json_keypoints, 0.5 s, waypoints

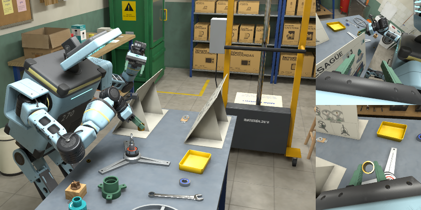R 488 11 146, 52 41 -75, 61 -79 0, 32. L 281 316 301, 28 -85 -45, -86 -43 28, 77. Base. Camera 1242 -1359 847, -41 84 -36, 90 44 0
{"right": {"points": [425.7, -38.1, 236.4, 472.6, 31.1, 146.5, 504.2, -9.7, 146.4]}, "left": {"points": [247.9, 417.6, 355.2, 239.3, 295.0, 314.6, 322.7, 336.4, 287.7]}, "base": [0.0, 0.0, 0.000]}

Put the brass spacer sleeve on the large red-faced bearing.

{"right": {"points": [411.8, -106.7, 266.4, 470.6, -49.9, 176.5, 490.1, -82.5, 176.7]}, "left": {"points": [247.8, 417.3, 355.3, 239.2, 294.8, 314.6, 322.6, 336.2, 287.7]}}
